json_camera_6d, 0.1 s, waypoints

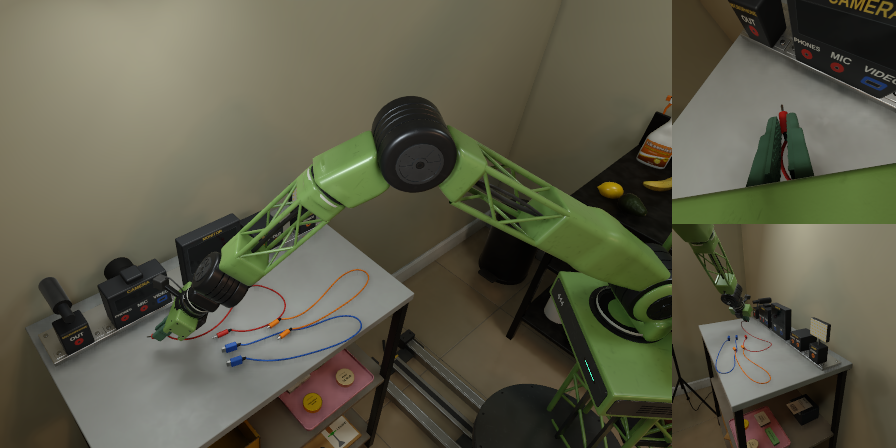R -395 245 1130, -70 55 45, 2 -62 79, 9. Base. Camera 1000, 7 -76 -65
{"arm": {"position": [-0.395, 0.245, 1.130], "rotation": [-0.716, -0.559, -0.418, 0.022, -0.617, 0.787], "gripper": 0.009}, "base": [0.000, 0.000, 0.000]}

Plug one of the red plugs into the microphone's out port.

{"arm": {"position": [-0.431, 0.257, 1.109], "rotation": [-0.650, -0.666, -0.367, 0.175, -0.600, 0.781], "gripper": 0.000}, "base": [0.000, 0.000, 0.001]}
